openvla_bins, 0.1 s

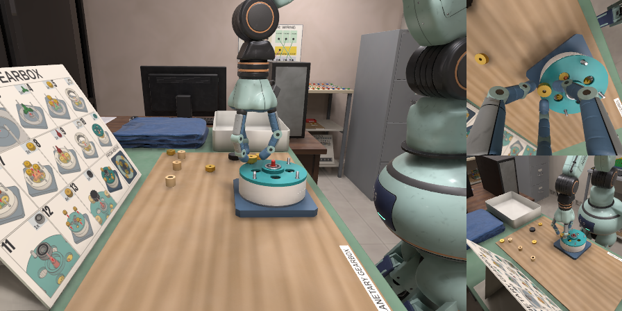R 37 -7 632, -1 95 31, 42 29 -86, 32, tips 0 -24 147, 21 12 147, -21 12 147. Base. Camera 288, 1 -95 -31

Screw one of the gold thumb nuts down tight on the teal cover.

128 129 128 128 84 114 55 128 129 128 126 127 128 130 127 128 128 128 128
